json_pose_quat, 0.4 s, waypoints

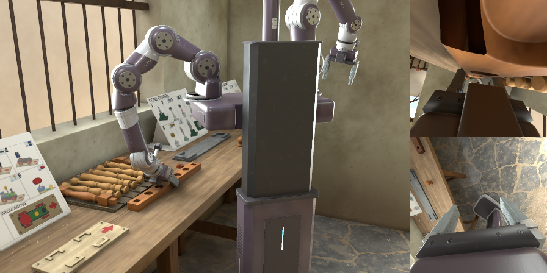R 174 -404 1213, 27 -1 -96, -71 -68 -19, 94. L 177 297 841, 57 -49 -65, 65 76 -1, 50. Base. Camera -1155 486 1378, 94 -23 -26, -25 -97 -1
{"right": {"position": [0.174, -0.404, 1.213], "rotation": [0.048, -0.908, 0.397, -0.127], "gripper": 0.094}, "left": {"position": [0.177, 0.297, 0.841], "rotation": [0.390, 0.311, 0.854, -0.146], "gripper": 0.050}, "base": [0.000, 0.000, 0.000]}

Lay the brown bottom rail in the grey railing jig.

{"right": {"position": [0.174, -0.403, 1.213], "rotation": [0.048, -0.908, 0.397, -0.126]}, "left": {"position": [0.180, 0.296, 0.854], "rotation": [0.390, 0.313, 0.854, -0.147], "gripper": 0.040}}
